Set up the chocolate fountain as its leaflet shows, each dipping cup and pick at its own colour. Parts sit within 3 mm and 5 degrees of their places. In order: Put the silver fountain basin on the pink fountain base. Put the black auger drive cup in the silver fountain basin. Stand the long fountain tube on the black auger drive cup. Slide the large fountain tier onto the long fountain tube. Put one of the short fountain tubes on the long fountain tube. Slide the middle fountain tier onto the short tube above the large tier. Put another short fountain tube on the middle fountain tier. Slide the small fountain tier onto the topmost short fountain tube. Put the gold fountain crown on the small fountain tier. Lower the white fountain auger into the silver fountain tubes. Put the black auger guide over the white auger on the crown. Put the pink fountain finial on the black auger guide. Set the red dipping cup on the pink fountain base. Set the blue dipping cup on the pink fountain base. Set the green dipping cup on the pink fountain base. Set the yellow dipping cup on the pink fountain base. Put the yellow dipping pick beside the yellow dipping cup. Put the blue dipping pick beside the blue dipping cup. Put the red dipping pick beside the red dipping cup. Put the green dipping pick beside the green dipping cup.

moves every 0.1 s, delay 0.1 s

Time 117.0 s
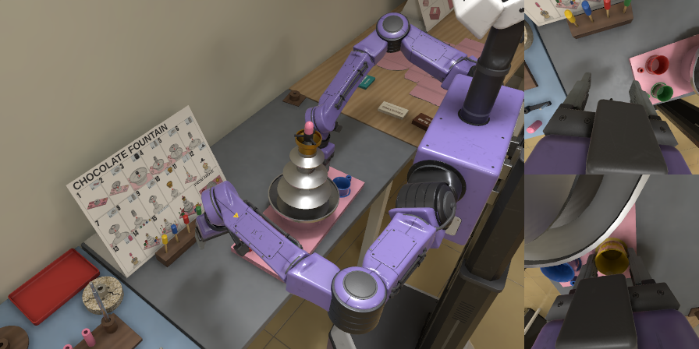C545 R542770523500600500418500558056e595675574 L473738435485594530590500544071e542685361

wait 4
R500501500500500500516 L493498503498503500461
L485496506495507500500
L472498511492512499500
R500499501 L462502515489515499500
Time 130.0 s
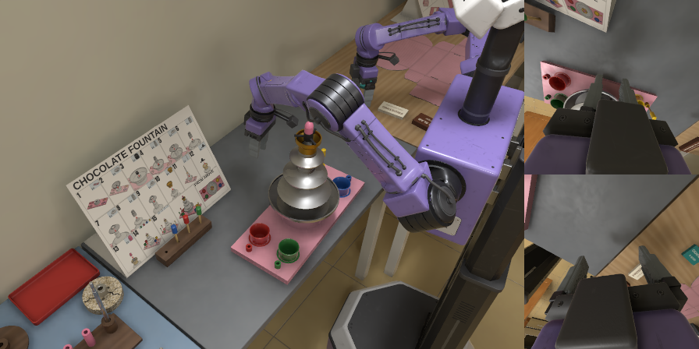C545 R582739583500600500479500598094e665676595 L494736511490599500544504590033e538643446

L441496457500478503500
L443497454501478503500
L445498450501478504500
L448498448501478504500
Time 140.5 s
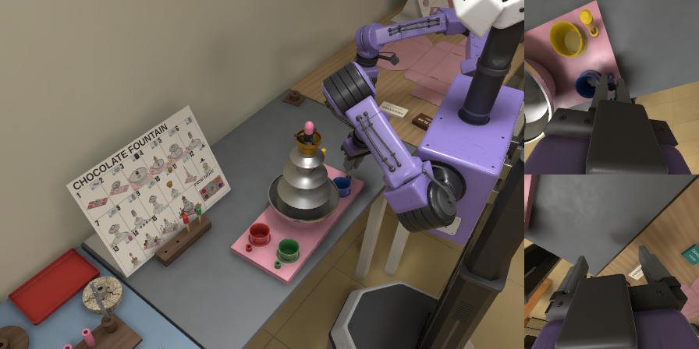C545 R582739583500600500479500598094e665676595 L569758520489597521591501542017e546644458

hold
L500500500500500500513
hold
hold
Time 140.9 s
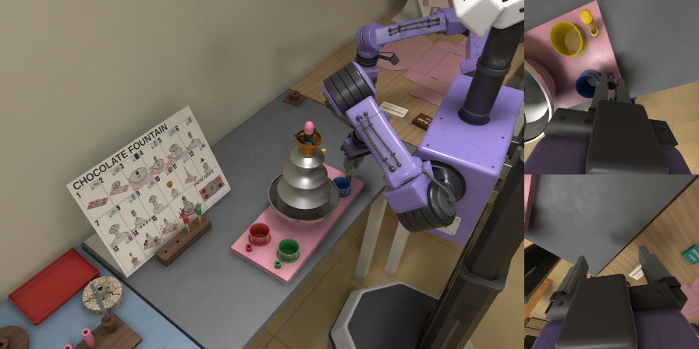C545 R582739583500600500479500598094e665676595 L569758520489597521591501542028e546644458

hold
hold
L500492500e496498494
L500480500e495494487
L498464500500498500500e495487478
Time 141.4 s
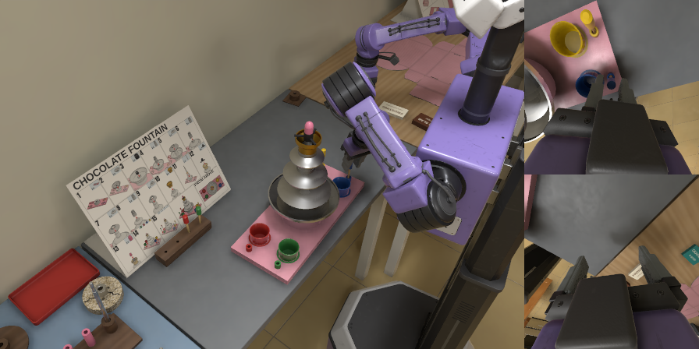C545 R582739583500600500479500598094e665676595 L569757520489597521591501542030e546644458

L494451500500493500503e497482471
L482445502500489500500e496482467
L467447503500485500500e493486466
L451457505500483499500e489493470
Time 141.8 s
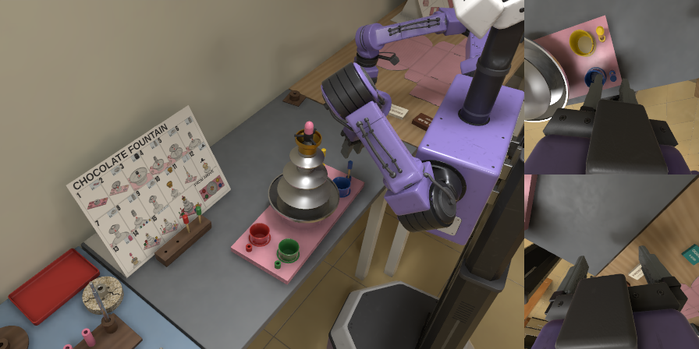C545 R582739583500600500479500598094e665676595 L565742520487597521587501549033e544639449

L439469506499483499500e486501477
L431483507499482499500e484507485
L428493507499483500500e484512492
L427500507500483500500e484514498
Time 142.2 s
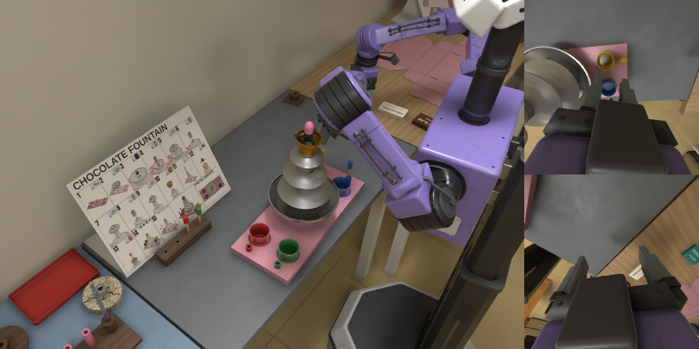C545 R582739583500600500479500598094e665676595 L546732522485597517576500566033e540638440

L427505507500483500500e485517502
L427507504500482500500e485518503
L426508500500482500500e485519503
L427508494500483500500e485519500
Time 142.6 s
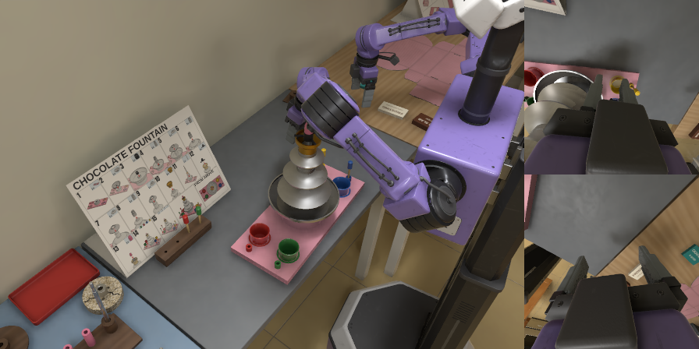C545 R582739583500600500479500598094e665676595 L522733524482597514561500579033e534644440

L428509488500483500500e485518498
L430509480500483501500e485517494
L432509473500482501500e486515491
L436509465500482501500e487513486
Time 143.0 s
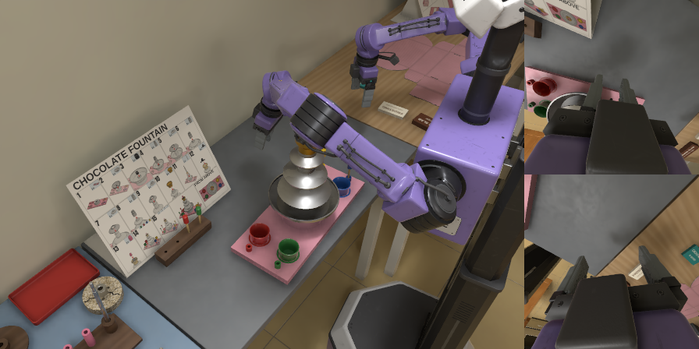C545 R582739583500600500479500598094e665676595 L498736520481598510544500590033e529650439

L440509459500483500500e488512482
L444508453500483500500e489509478
L448508448500483500500e489508476
L452508444499483500500e491507474
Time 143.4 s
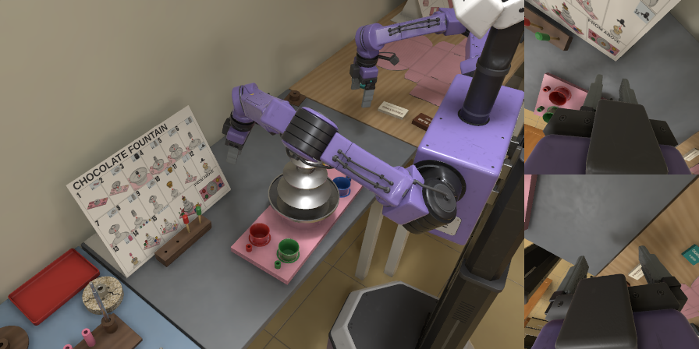C545 R582739583500600500479500598094e665676595 L478739506479598505526500597033e525654434

L455508442499483500500e492507473
L456509442499483500500e492510474
L456509442500483500500
L458512443500483500500
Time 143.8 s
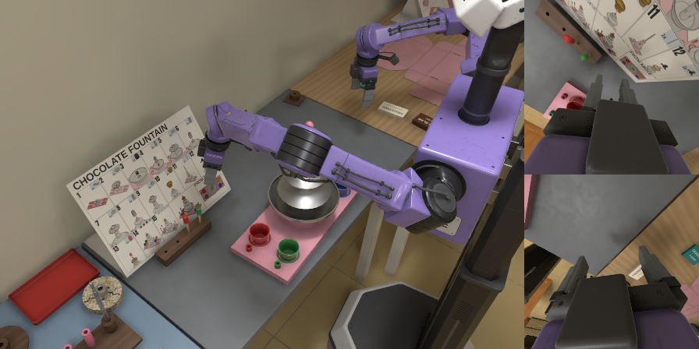C545 R582739583500600500479500598094e665676595 L463742487479598501506500600033e522657425

L459514444500483500500
L466517453499485500500
L475518465499488500500
L486515480
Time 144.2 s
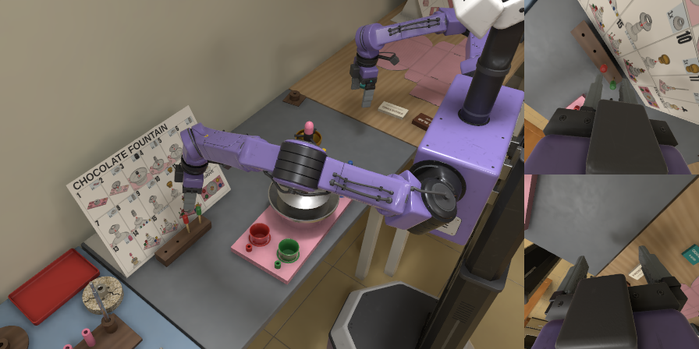C545 R582739583500600500479500598094e665676595 L450746469480598497487501599033e520661419

L493509490
L498503497500499500500
hold
hold
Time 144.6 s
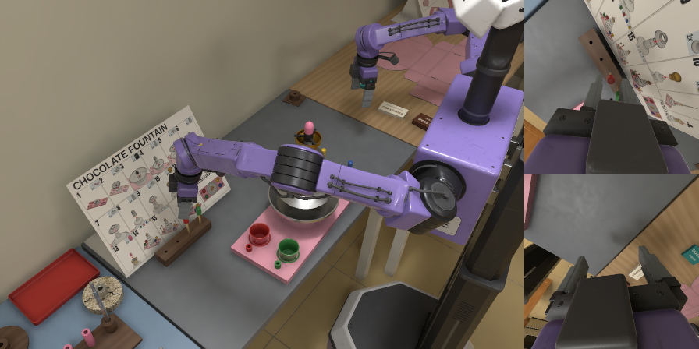C545 R582739583500600500479500598094e665676595 L447750465480598496483501599033e518664419

hold
L500510501e498506500
L500520501e497511500
L501527500
L501526499
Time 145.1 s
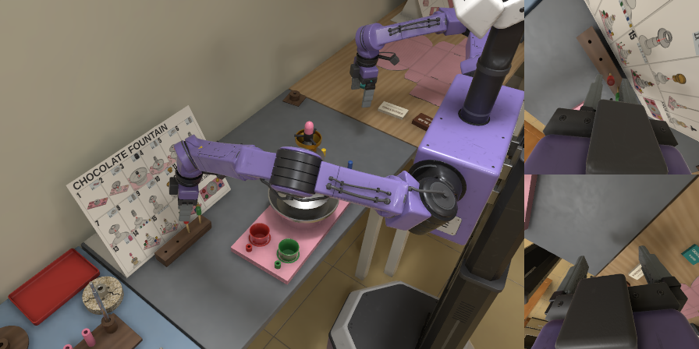C545 R582739583500600500479500598094e665676595 L447753466480598496483501599033e518665419

L500517500500500501500
L501509500
hold
hold
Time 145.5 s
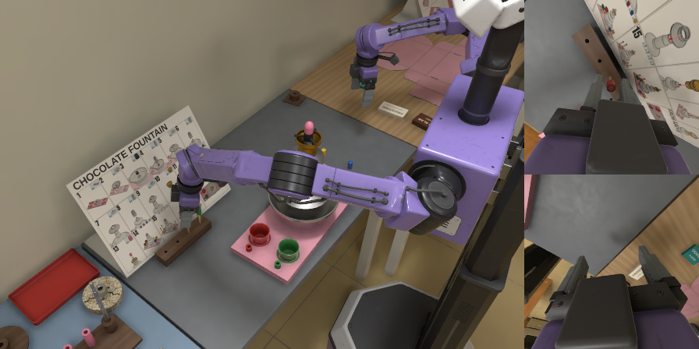C545 R582739583500600500479500598094e665676595 L447759466480598495483501599033e517668420

hold
L499500500500500500467
hold
L500499500
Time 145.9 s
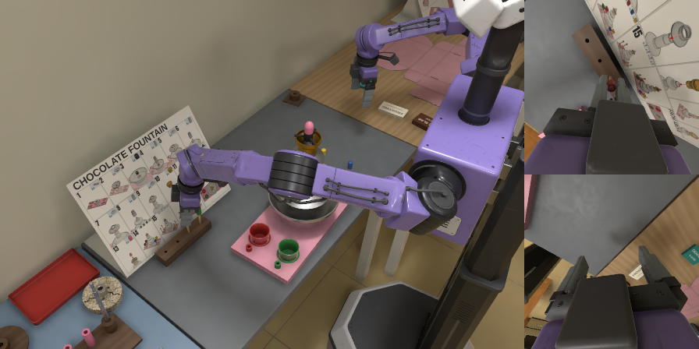C545 R582739583500600500479500598094e665676595 L447759466480598495483501599013e517668420

hold
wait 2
L499490500
L500480500
L504470499500502500500
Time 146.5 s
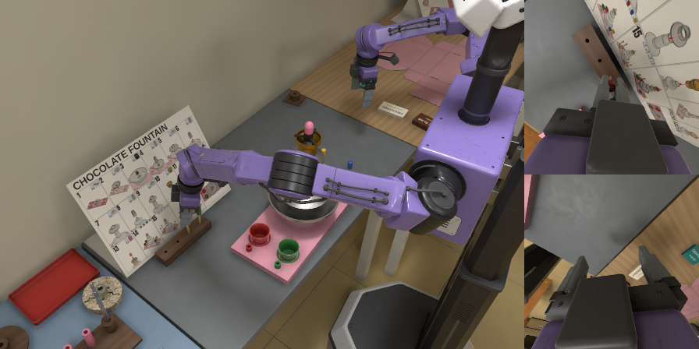C545 R582739583500600500479500598094e665676595 L447758466480598495483501599014e517668420

L511468496500505500500
L527470491500510501500e513472468
L543474486500514501500e518470454
L556478482501517501500
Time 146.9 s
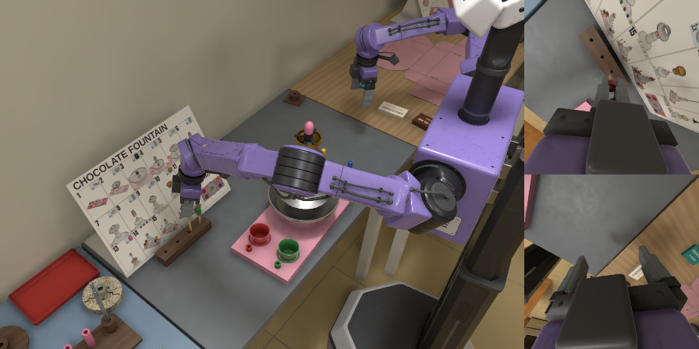C545 R582739583500600500479500598094e665676595 L450748465479598497488501599014e520661415

L562481480501519501500
L564485480501520501500e528483443
L564488480500520501500e529491444
L562495481500519501500e527500447
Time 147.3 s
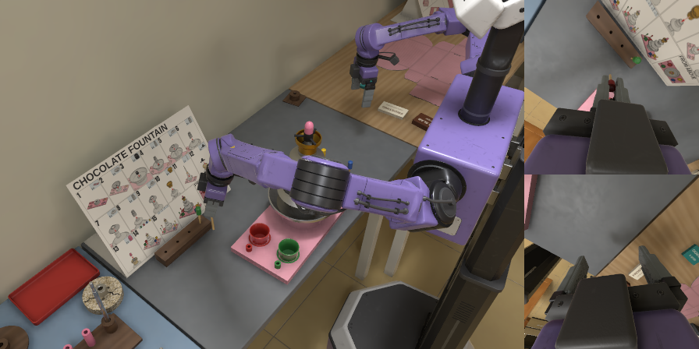C545 R582739583500600500479500598094e665676595 L469741458476597503508499600014e528652396

L558502483500518501500e524507453
L544512488500515500500
L527517493500511500500
L512515497
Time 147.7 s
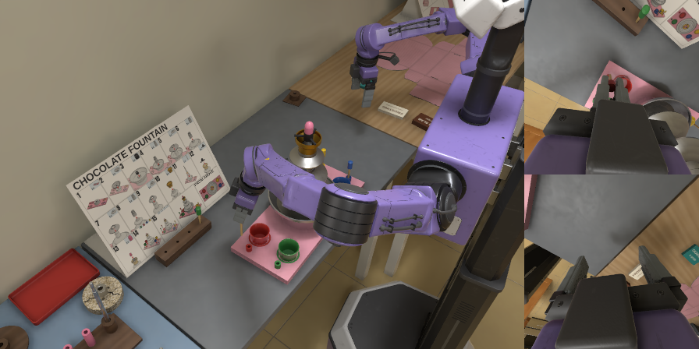C545 R582739583500600500479500598094e665676595 L488741453475596508529499596014e536653380

L504509499500503500500
hold
hold
hold
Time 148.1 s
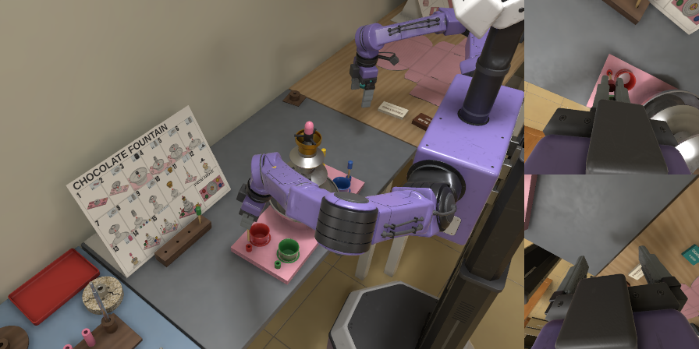C545 R582739583500600500479500598094e665676595 L491745452476597509534499594014e537655378

hold
L500508500
L500516500
L500520500
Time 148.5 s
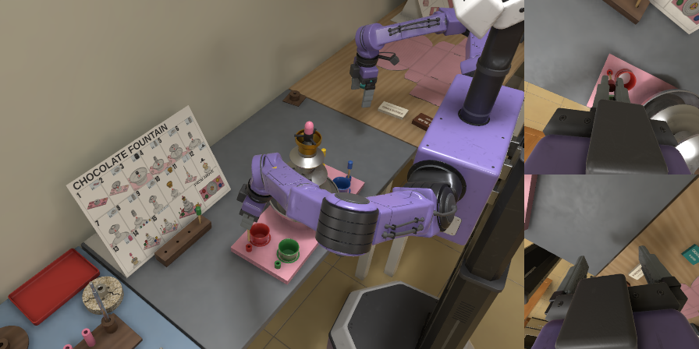C545 R582739583500600500479500598094e665676595 L491745452476597510534499594014e536655378

L500519500e493507504
L500518500e493507503
L500519500e492508505
L500519500
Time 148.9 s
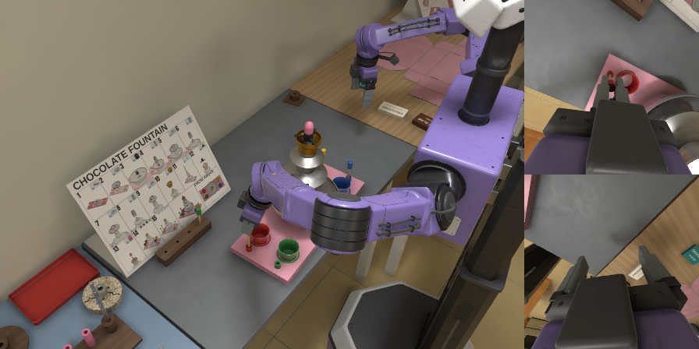C545 R582739583500600500479500598094e665676595 L491752452476597509534499594014e534657380

L500519500
L501513500
hold
hold
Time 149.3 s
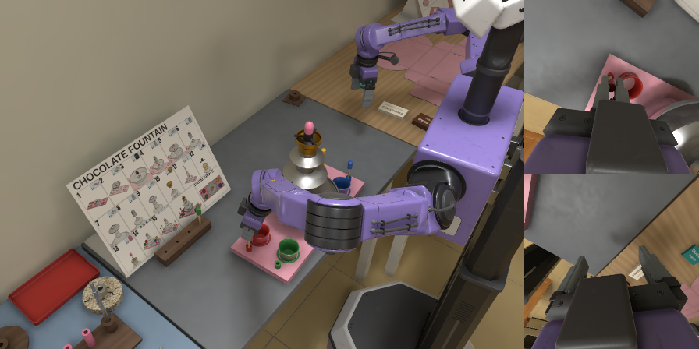C545 R582739583500600500479500598094e665676595 L491758452476597509534499594014e532658382

hold
hold
hold
L499500500500500500509
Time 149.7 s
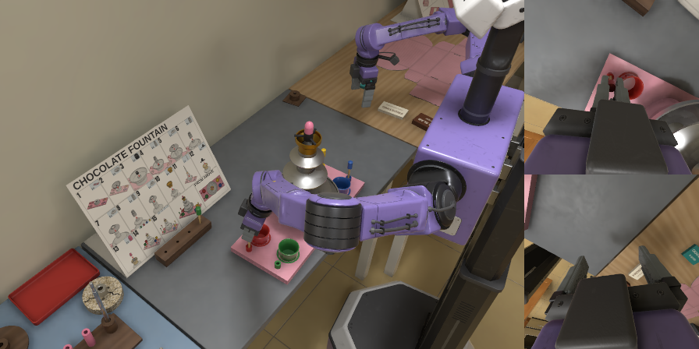C545 R582739583500600500479500598094e665676595 L492758452476597510534499594014e531659382

hold
L500500500500500500510
hold
hold
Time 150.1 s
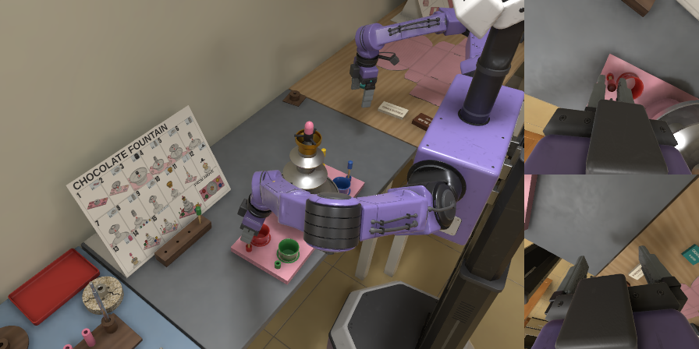C545 R582739583500600500479500598094e665676595 L491758452476597510534499594024e531659382

hold
L500500500500500500506
hold
hold
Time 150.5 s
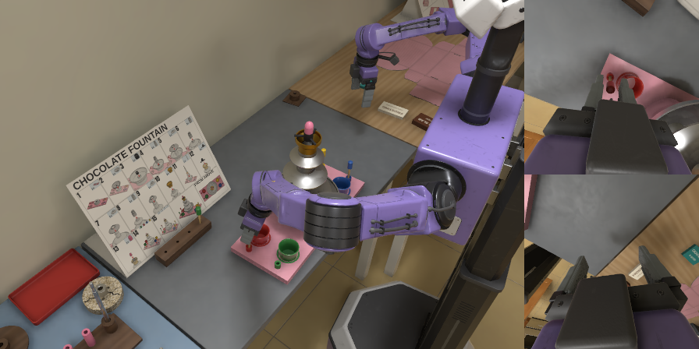C545 R582739583500600500479500598094e665676595 L491758452476597510534499594030e531659382

hold
hold
hold
L500493499
L500481499
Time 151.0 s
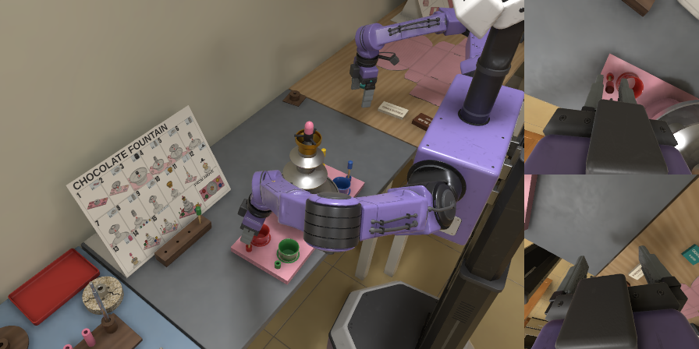C545 R582739583500600500479500598094e665676595 L491758452476597510534499594030e531659382

L496468502500500498500e509492494
L488459507499500496500e506489501
L475461515498500493503e496489516
L460472525497500492500e483493536
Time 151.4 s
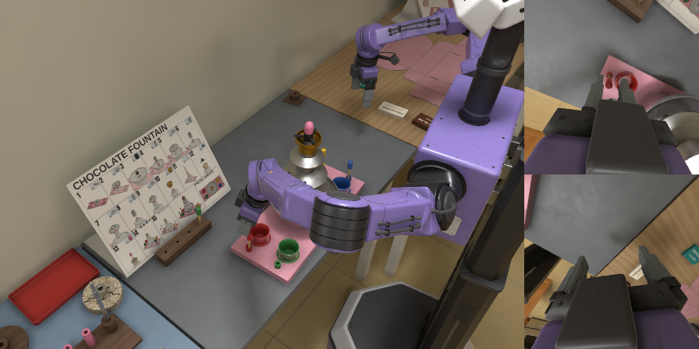C545 R583739583500600500479500598094e665676595 L489748453478597509534499594030e534656381

L448486532497500490500
L442498537498500490500
L441506537499501490500
L444512536499501491500
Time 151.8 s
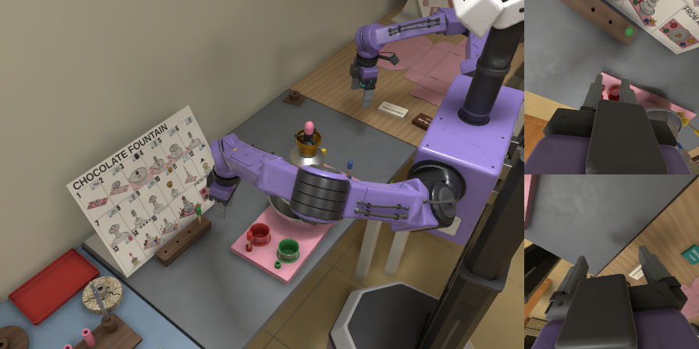C545 R582739583500600500479500598094e665676595 L473743463489599506534498594033e527655395

L453516530499501492500
L466520523499500494500e484534544
L480518513
L491512506500500499500
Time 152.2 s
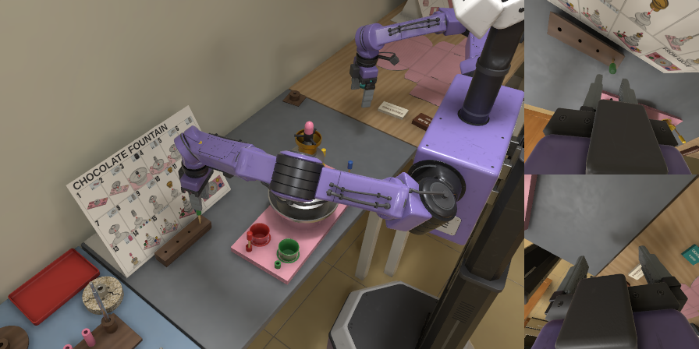C545 R582739583500600500479500598094e665676595 L458748473499600504534496594033e518665416

hold
L499501499
hold
hold
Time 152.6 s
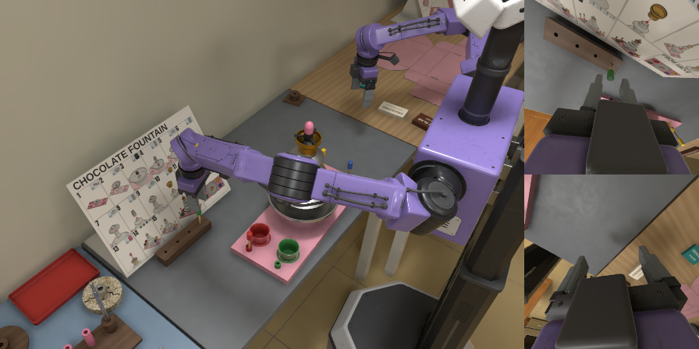C545 R582739583500600500479500598094e665676595 L456750473500600504535496594033e517669419

hold
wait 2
L499500499
hold
hold
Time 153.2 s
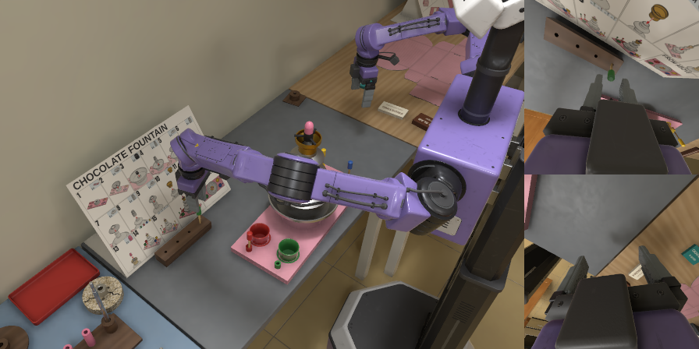C545 R582739583500600500479500598094e665676595 L456750473499600504534496594033e517669419

hold
hold
L500510500
L500519500501500500500
L500526500
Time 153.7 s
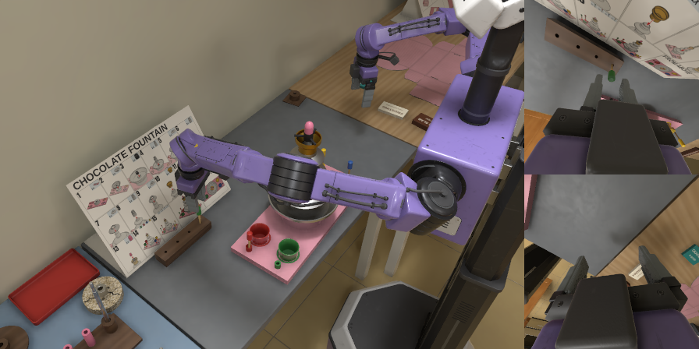C545 R582739583500600500479500598094e665676595 L456751473499600504534496594033e517669419

L499525501
L500517501
L500508501
L500502500
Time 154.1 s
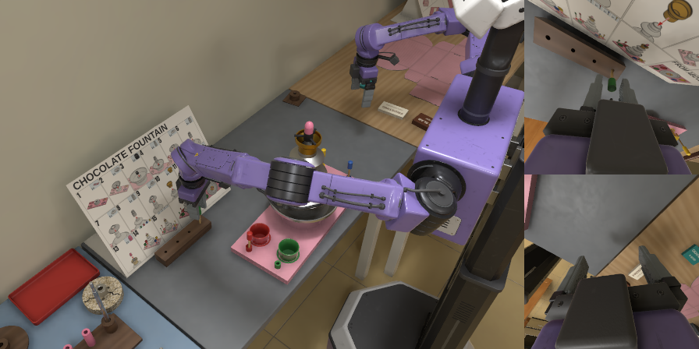C545 R582739583500600500479500598094e665676595 L456759473500600505534495594033e516673420

hold
L500500500500500500467
hold
L500500500
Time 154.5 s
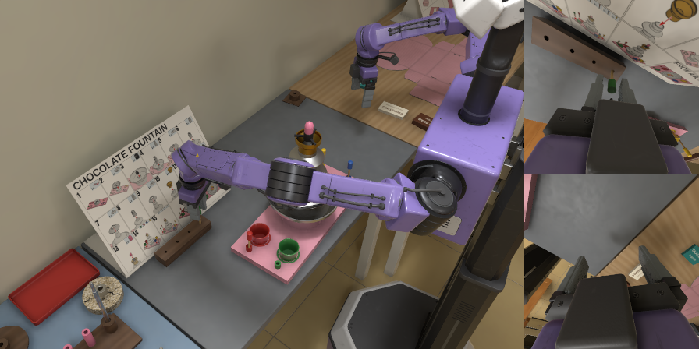C545 R582739583500600500479500598094e665676595 L456760473500600505534495594016e516673420

hold
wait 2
L500490499
L500480498
L503471494
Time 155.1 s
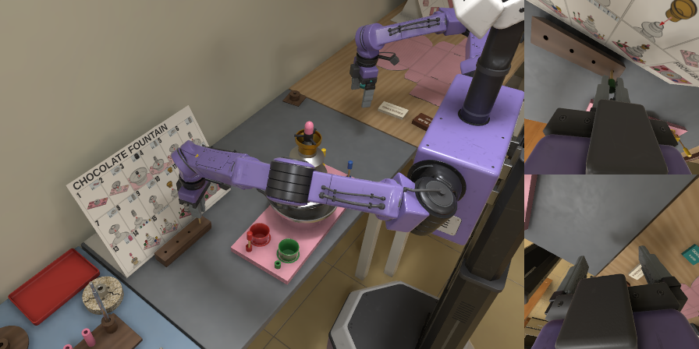C545 R582739583500600500479500598094e665676595 L456759473500600505534495594013e516673420

L507469487
L516474472499500500500e508479465
L523480457e512479451
L530486446498500499500e517481440
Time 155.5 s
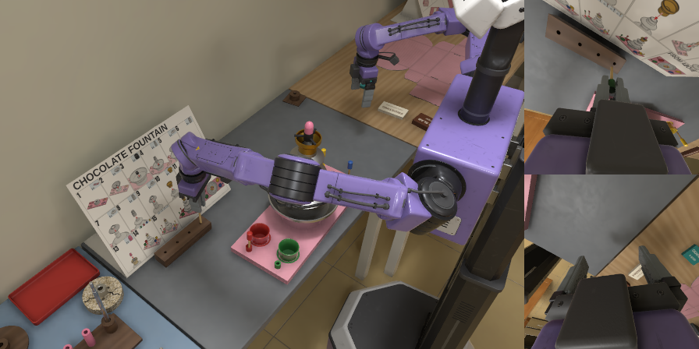C545 R582739583500600500479500598094e665676595 L458750470499600505534496594013e518666414

L535489443498500499500e521485438
L542491446e525489438
L547492452498500499500e529494440
L554492460498500499500e531499443
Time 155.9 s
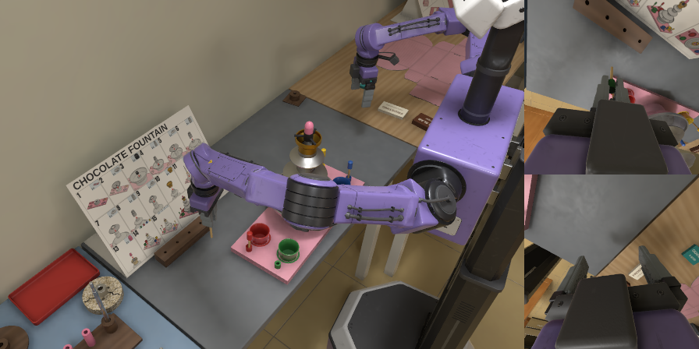C545 R582739583500600500479500598094e665676595 L468745452499600504534497594013e524661394

L560493469e532503448
L564493479498500499500e531506455
L566494487497500499500e528508462
L561497492
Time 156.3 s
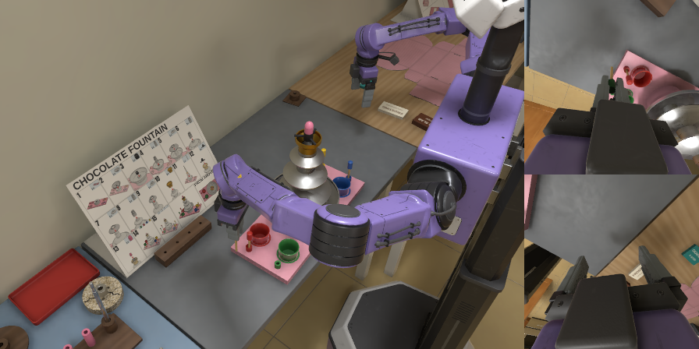C545 R582739583500600500479500598094e665676595 L487743440498600503534498594013e535661375

L556501495e518518475
L546506496498500498500e511537475
L534511497e506545478
L521512498e502540485
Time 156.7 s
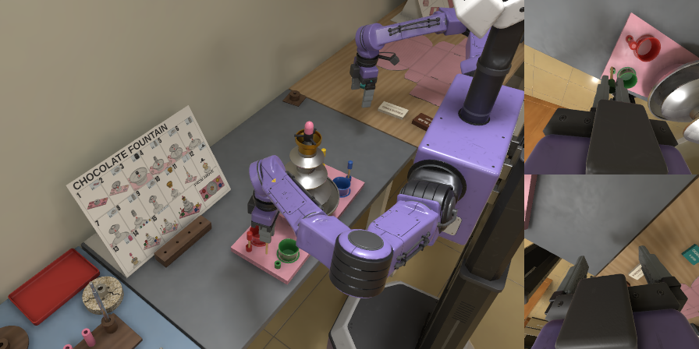C545 R583739583500600500479500598094e665676595 L506742438499600500534500594013e542667365

L510509498
hold
hold
hold
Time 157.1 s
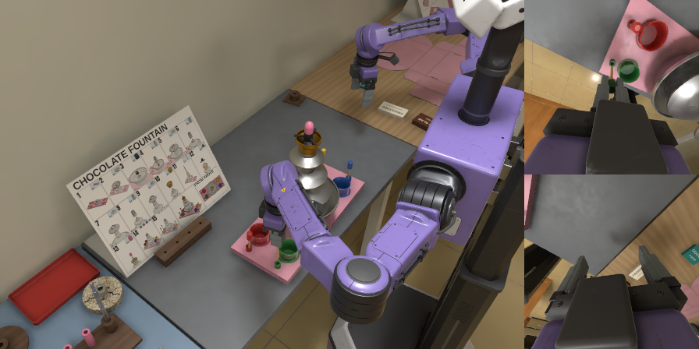C545 R582739583500600500479500598094e665676595 L511746438500600499534500594013e543678361

hold
L500508500500500501500e499509499
L500516501501500501500e499516498
L501520501e499517498
